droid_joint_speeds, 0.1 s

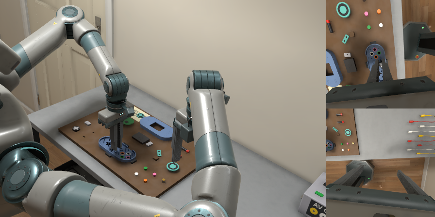R joints 123 66 -91 119 -63 108 -123, 443 -367 278, 0 0 -100, 0 -100 0, 128. L joints 110 25 -112 123 -82 69 14, 467 71 60, 0 0 -100, -98 -19 0, 11. Torso joints 594. Base. Camera -91 -901 945, 52 66 -54, 81 -58 6

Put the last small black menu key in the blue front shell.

[0.00, 0.00, 0.00, 0.00, 0.00, 0.00, 0.00, 0.00, -0.06, -0.01, -0.04, 0.00, -0.08, -0.03, 0.03, 0.93, 0.000, 0.000, 0.000, 0.00]
